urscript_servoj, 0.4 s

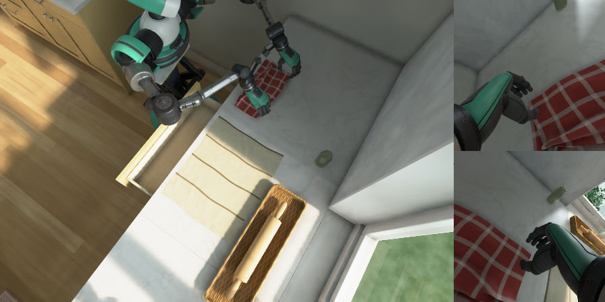R joints 105 32 -94 98 -118 80 -103, 573 -64 970, -4 0 -100, 99 -14 -4, 43, tips 15 18 125, 21 76 126, 4 77 125, -12 75 122, -28 78 109. L joints 86 46 -71 97 58 -75 45, 606 161 970, -2 0 -100, -100 8 2, 43, tips 15 -19 124, 21 -76 125, 4 -77 125, -13 -76 122, -28 -78 109. Torso joints 228. Base. Camera 775 -691 2082, -19 31 -93, 88 48 -2
servoj([1.8312, 0.5602, -1.6411, 1.7068, -2.0614, 1.3923, -1.8005]) # right
rq_move(140) # right
set_thumb([0.015, 0.018, 0.125]) # right
set_index([0.021, 0.076, 0.126]) # right
set_middle([0.004, 0.077, 0.125]) # right
set_ring([-0.012, 0.075, 0.122]) # right
set_little([-0.028, 0.078, 0.109]) # right
servoj([1.5067, 0.7956, -1.2430, 1.6877, 1.0075, -1.3053, 0.7920]) # left
rq_move(141) # left
set_thumb([0.015, -0.019, 0.124]) # left
set_index([0.021, -0.076, 0.125]) # left
set_middle([0.004, -0.077, 0.125]) # left
set_ring([-0.013, -0.076, 0.122]) # left
set_little([-0.028, -0.078, 0.109]) # left
set_torso([0.228])
set_base([0.000, 0.000, 0.0000])

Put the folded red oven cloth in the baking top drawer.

servoj([1.7757, 0.5418, -1.6786, 1.6804, -2.1185, 1.3519, -1.7545]) # right
rq_move(148) # right
set_thumb([0.015, 0.019, 0.125]) # right
set_index([0.021, 0.075, 0.126]) # right
set_middle([0.004, 0.074, 0.125]) # right
set_little([-0.028, 0.077, 0.109]) # right
servoj([1.4420, 0.7871, -1.2653, 1.6654, 0.9458, -1.2292, 0.7997]) # left
rq_move(167) # left
set_thumb([0.015, -0.028, 0.123]) # left
set_index([0.021, -0.071, 0.124]) # left
set_middle([0.004, -0.073, 0.125]) # left
set_ring([-0.013, -0.075, 0.122]) # left
set_little([-0.028, -0.077, 0.109]) # left
set_base([0.000, 0.000, -0.0001])
